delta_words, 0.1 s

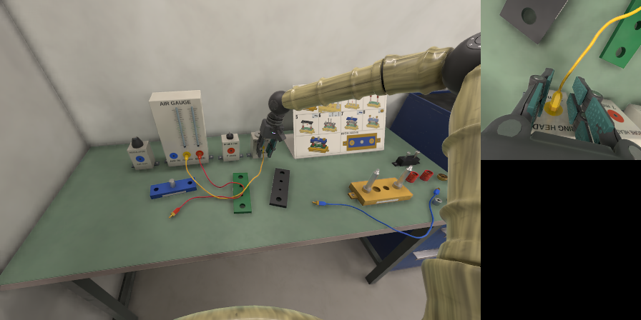R 105 543 706, -18 98 3, -97 -17 -15, 33. Base. Camera 621, 0 64 76, 100 0 0

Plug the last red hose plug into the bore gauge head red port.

R left 7 up 20 near 23 ccw 2 B500500500
